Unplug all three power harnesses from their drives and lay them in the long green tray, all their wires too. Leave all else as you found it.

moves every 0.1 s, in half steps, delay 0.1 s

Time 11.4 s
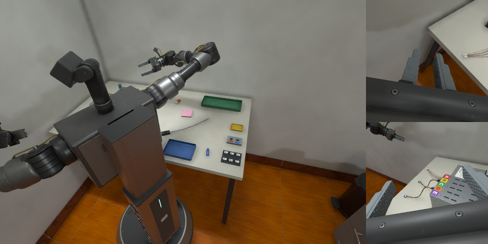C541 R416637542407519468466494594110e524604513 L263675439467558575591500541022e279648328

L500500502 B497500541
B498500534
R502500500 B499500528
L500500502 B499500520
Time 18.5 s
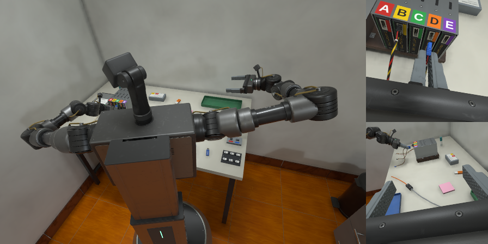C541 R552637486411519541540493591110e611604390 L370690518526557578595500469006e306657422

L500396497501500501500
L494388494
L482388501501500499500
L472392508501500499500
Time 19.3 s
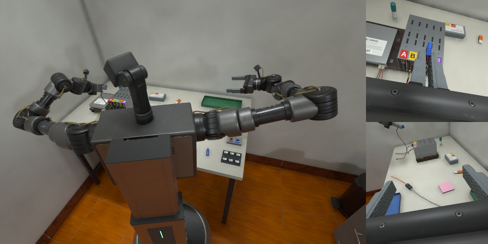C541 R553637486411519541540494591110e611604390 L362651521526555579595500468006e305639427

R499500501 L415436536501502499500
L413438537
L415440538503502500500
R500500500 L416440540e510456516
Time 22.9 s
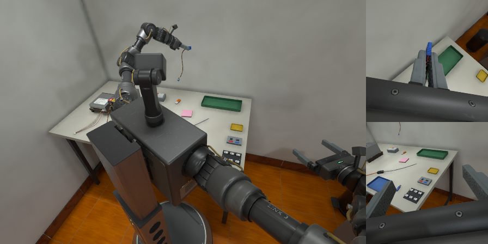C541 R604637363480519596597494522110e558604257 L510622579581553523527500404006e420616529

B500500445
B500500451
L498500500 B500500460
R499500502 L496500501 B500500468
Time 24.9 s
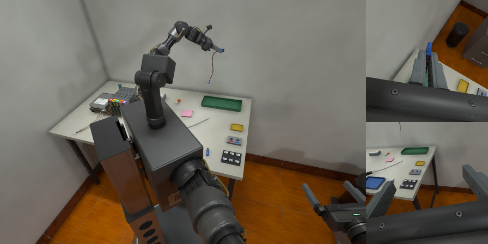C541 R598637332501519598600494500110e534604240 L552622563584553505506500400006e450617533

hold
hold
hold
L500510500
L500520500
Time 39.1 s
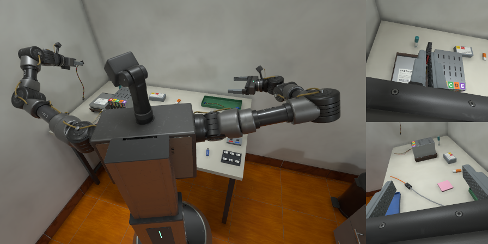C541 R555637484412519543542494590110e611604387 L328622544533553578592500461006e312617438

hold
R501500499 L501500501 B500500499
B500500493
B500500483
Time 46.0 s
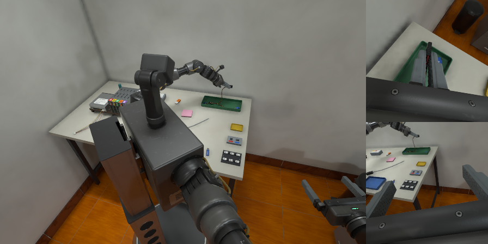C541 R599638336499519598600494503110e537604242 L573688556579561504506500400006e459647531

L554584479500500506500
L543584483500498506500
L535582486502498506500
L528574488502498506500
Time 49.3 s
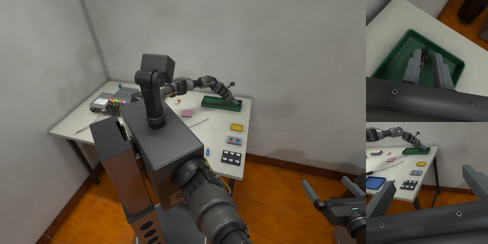C541 R599638336499519598600494503110e537604242 L587716550573568504506500400020e480657521

L439430506501498496500
L421438510500498494506
L409446512500498494500
L406448511500498494505
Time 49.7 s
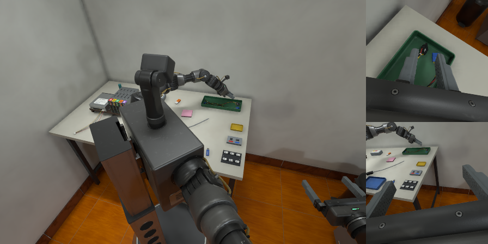C541 R599638336498519598600494503110e537604242 L573700551576565506508500400028e459652530

L406448511500498494500
L406450511500498494504
L406450511500498494500
L408452510498498494503
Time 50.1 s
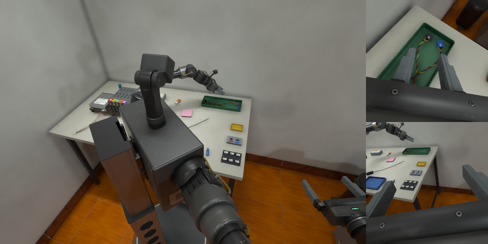C541 R599638336498519598600494503110e537604242 L557691553578562508510501400037e442649533

L413450511498498494500
L423458509500498494500
L439466508501498496500
L460480505
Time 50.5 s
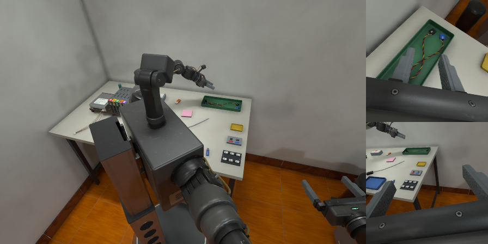C541 R599638336498519598600494503110e537604242 L537680555581558510512500401040e420642532

L482490502
L496498501499500498503
hold
L500500500500500500500
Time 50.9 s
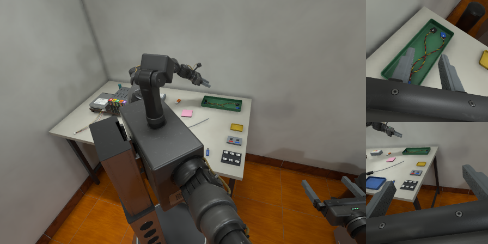C541 R599638336499519598600494503110e537604242 L534678556581558510512500401040e418641532

hold
hold
hold
B500500501
B500500506
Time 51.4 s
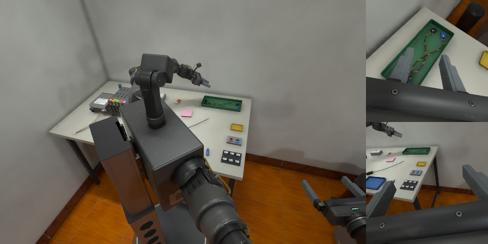C541 R599638336499519598600494503110e537604242 L534678556581558510512500401043e418641532

B500500515
B500500525
R499500503 L497500503 B500500534
R499500504 B500500542
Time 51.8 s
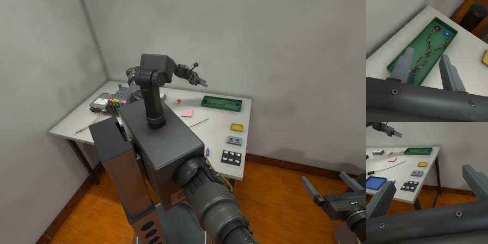C541 R601638343494519598599494508110e546604248 L525678560580558514517500402043e408641529

L497500503 B500500550
B500500557
L498500500 B500500564
R500498502 B500500570
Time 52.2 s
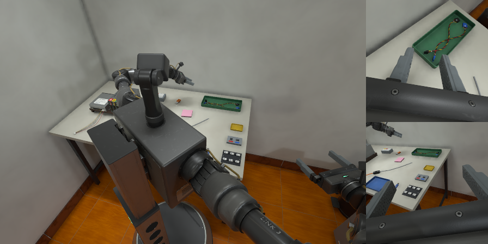C541 R604638366479519596597494523110e565604264 L495678568577558526532500405043e383641519

L496500500 B500500575
B500500579
B500500581
B500500583
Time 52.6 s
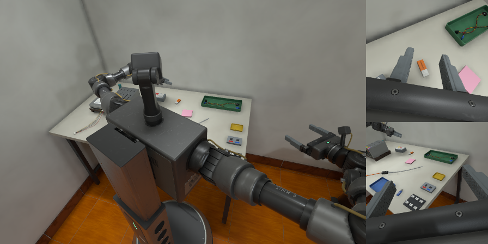C541 R602638399458519589590494544110e588604292 L451678572569558543552500415043e352641498

L500500500500498500500 B500500584
B500500585
B500500582
B500500580
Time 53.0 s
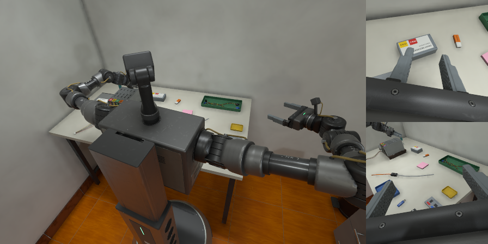C541 R591638434437519576576494565110e604604326 L402678564556558559572500431043e325641468

B500500578
B500500575
B500500569
B500500563
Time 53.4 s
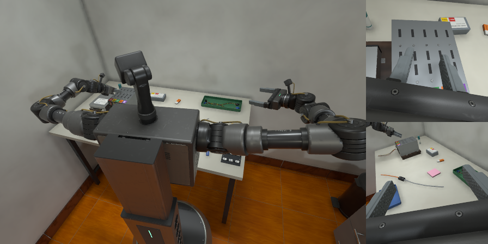C541 R575637462422519560560494580110e611604360 L361678547542558570586500449043e308641437

L503500499 B500500556
R501500498 B500500549
B500500540
R501500498 L502498501 B500500533
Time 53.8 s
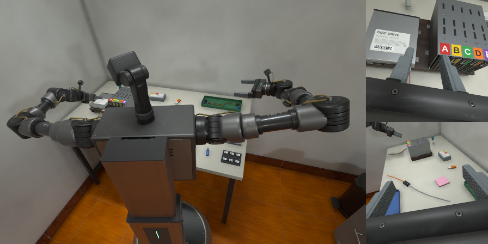C541 R559638480414519546546494588110e611604383 L335678530530558576593500463043e300641414

R501500499 L501498501500502500500 B500500524
B500500515
R503500497 L504500501
hold
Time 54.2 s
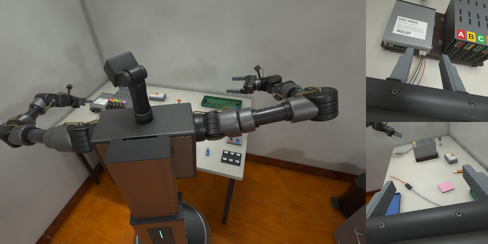C541 R552638486411519541541494591110e611604390 L326678522526558577595500468043e298641407

hold
hold
hold
L503520509
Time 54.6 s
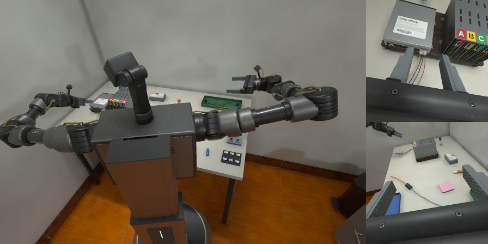C541 R553638486411519541541494591110e611604390 L326678522526558577595500468043e298641407

L507542518
L512568530
L514580537
L515588541
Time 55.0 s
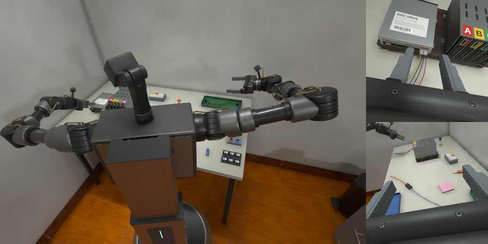C541 R553638485411519541541494591110e611604390 L328688527526558577595500468043e300644411

L514588540
L514586537500498500500
R500500500 L511578534
L510562530
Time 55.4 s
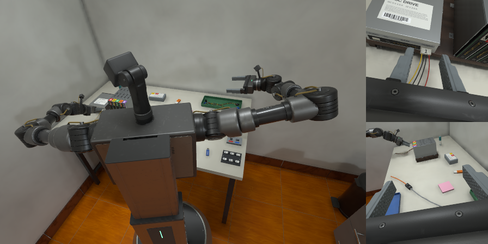C541 R553638486411519541541494591110e611604390 L331707536526558577595500468043e305656421

L510544524
L510528521
L507522518
L504512513
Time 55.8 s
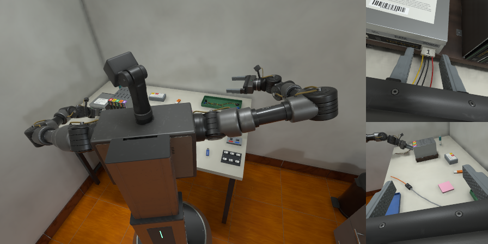C541 R553638486411519541541494591110e611604390 L333715540526558577595500469043e309661426

hold
hold
L501498499501500499460
L500500500501500499460
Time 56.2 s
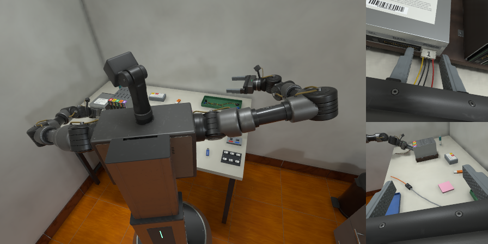C541 R553638486411519541541494591110e611604390 L333715541526557578595500469043e309661426

L500500500500500500460
hold
L500500500500500500472
hold
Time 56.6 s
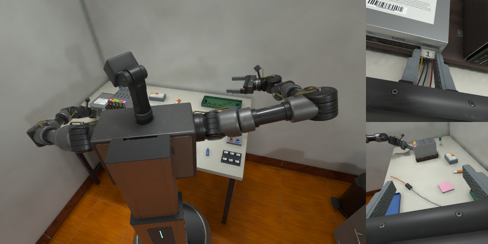C541 R553638486411519541541494591110e611604390 L333715541526557578595500468022e309661426

hold
L497500500
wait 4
L493500484
L488500470
L483498457
R499496493 L479494445
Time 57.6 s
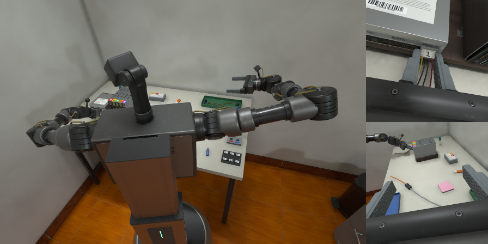C541 R553638487411520541541494591110e611604389 L333715541526556578595499468022e308661424

R497494491 L479474445
R496496496 L487450467
R500502503 L499424493500500500500
R504504504 L506402503
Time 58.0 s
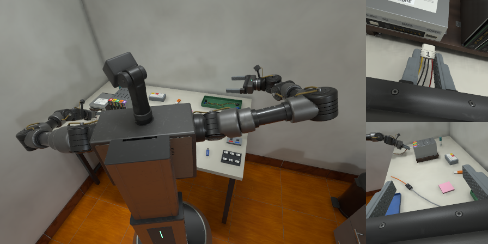C541 R552637485411519541540493591110e611604390 L329708531526557578595500469022e303655416

L503384500501500501500
L500380494
L497380494501500499500
L497382497501500499500
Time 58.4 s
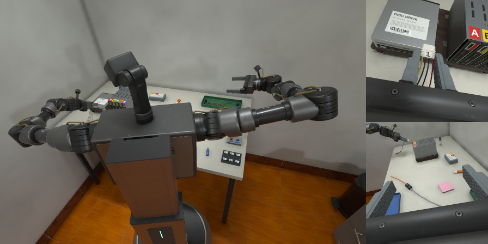C541 R553638486411519541541494591110e611604390 L330688531525557579595501469022e302648415

L497384500
L499382501
L497380506501502499500e504452524
L496382513503504500500e510454533
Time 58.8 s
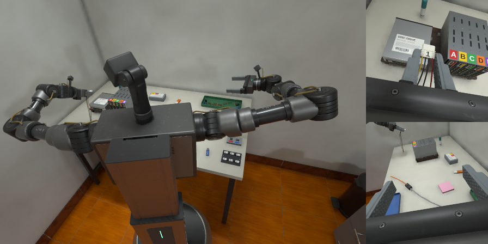C541 R553638486411519541541494591110e611604390 L330661531526556579595500469022e301637418

L491386520503504500500e514454543
L488386525501504499500
L490388530501506499500
L491396528503506500500
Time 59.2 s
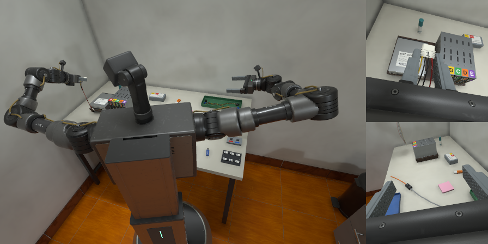C541 R553637486411519541541493591110e611603390 L328641534528554579594500467022e304630425

L493416524
L496440518501502501500
L497468511
hold
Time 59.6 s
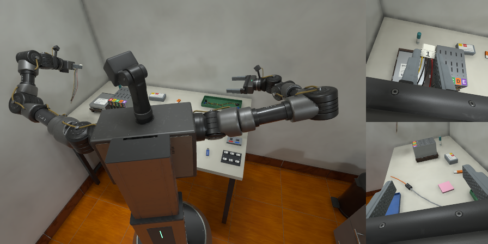C541 R553638486411519541541494591110e611603390 L327622540531553579593501463022e310618435

hold
L500500500
hold
hold
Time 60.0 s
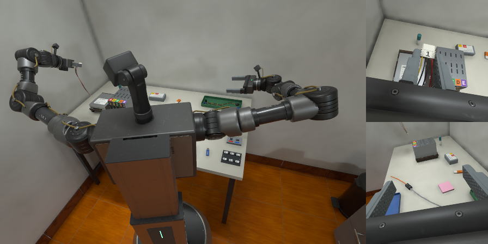C541 R553637486411519541541494591110e611603390 L326622540531553579593501463022e310618435

hold
L499500499
hold
hold
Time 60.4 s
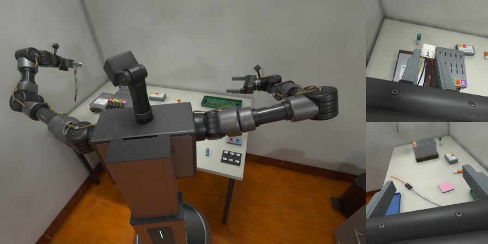C541 R553638486411519541541494591110e611603390 L326622540531553579593501463022e310618435

hold
hold
B500500499
B500500493
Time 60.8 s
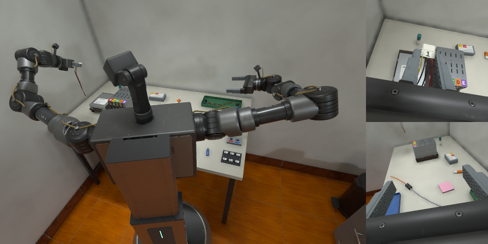C541 R553638486411519541541494591110e611603390 L326622540531553579593501463022e310618435

B500500485
L500500500 B500500474
R504500499 L504500501 B500500466
B500500457
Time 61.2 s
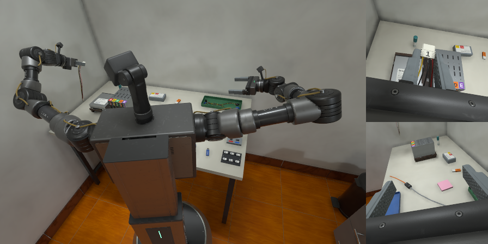C541 R558637480413520546545494589110e612603379 L335622547535553577591501458022e314618445

R503500497 B500500450
L502498501 B500500443
B500500437
B500500430
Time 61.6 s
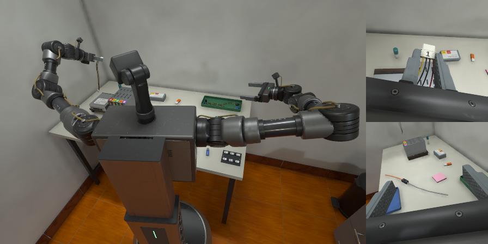C541 R574637463421519558558493581110e610603354 L363622563546553571584501445022e328618467

L503500499 B500500425
R501500498 B500500422
R501500498 B500500418
B500500417
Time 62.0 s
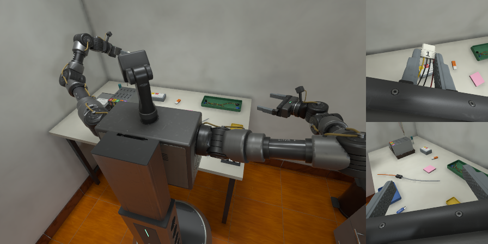C541 R589637439434519572573494568110e605603329 L401622578559553561571501430022e345618488

L500498500 B500500415
R501500498 B500500415
B500500416
B500500417
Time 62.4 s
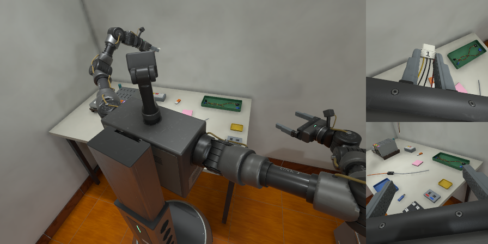C541 R601638405454519586587494548110e589603294 L453622585572553544552501415022e376618512

B500500420
B500500425
B500500430
R498500502 L498500500 B500500435
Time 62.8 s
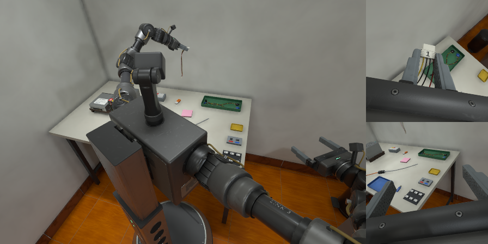C541 R604638370475519595596494527110e566603265 L502622580580553526531501405022e411618527

B500500440
L498500500 B500500448
B500500456
R501498502 L496500501 B500500463
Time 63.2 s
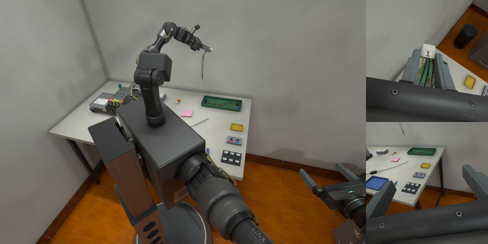C541 R601638345492519598599494509110e546603248 L538622569584553512514501401022e438618532

B500500473
L496500501 B500500482
R499500503 B500500490
R499500504 L497500503
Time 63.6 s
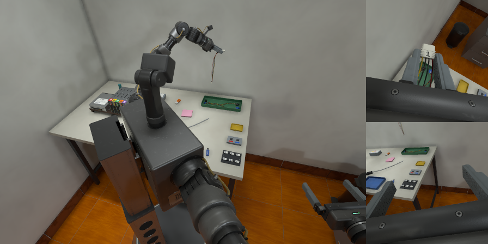C541 R598638332501519598600494500110e534603240 L554622561585553504505501400022e452618533

hold
L498500501
hold
R499500498
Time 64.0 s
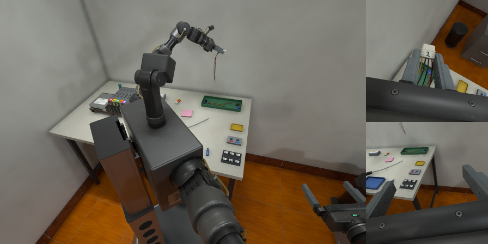C541 R597638332501519598600494500110e534604240 L555622561585553504504501400022e452618533

hold
hold
hold
hold
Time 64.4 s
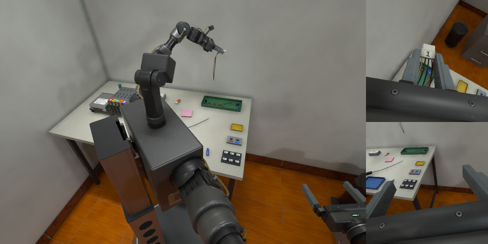C541 R597638332501519598600494500110e534603240 L555622561585553504504501400022e452618533

hold
hold
hold
hold
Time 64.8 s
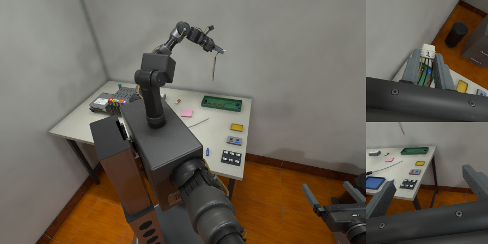C541 R597638332501519598600494500110e534603240 L555622561585553504504501400022e452618533

hold
hold
hold
hold
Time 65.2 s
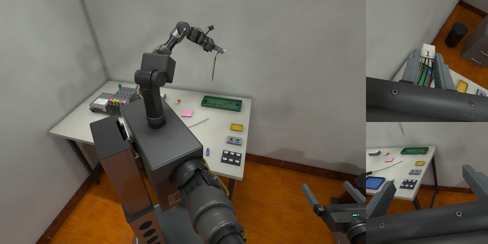C541 R597638332501519598600494500110e534603240 L555622561585553504504501400022e452618533

hold
hold
hold
hold
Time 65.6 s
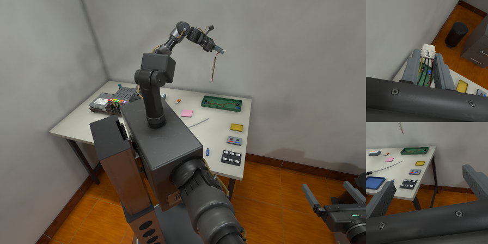C541 R597638332501519598600494500110e534603240 L555622561585553504504501400022e452618533

hold
L498510501
L498520501
L496536501e482512504
